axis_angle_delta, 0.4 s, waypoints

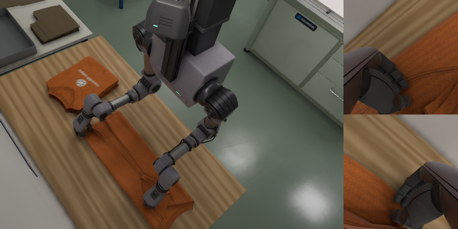R 385 -245 19, -16 0 -99, 99 0 -16, 11, tips 15 33 124, 22 60 125, 5 59 125, -12 60 122, -31 62 109. L 328 249 22, -16 0 -99, -99 0 16, 11, tips 15 -33 124, 22 -60 125, 5 -60 125, -12 -61 122, -31 -62 110. Base. Camera 649 446 1362, -45 -31 -84, -75 65 16

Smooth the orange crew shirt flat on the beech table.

right position: -0.4 0.0 -0.1; rotation: 0.04 -1.00 -0.01 1.7; gripper: 3.4; thumb: 0.0 -1.1 0.0; index: 0.2 1.5 0.1; middle: 0.0 1.5 0.1; ring: -0.1 1.0 0.0; little: -0.2 1.0 0.0
left position: -0.3 0.0 -0.1; rotation: 0.05 -1.00 0.01 1.1; gripper: 3.4; thumb: 0.0 1.1 0.0; index: 0.2 -1.6 0.0; middle: 0.0 -1.5 0.1; ring: -0.1 -1.1 0.0; little: -0.2 -0.9 0.0
base: -0.1 0.0 0.0
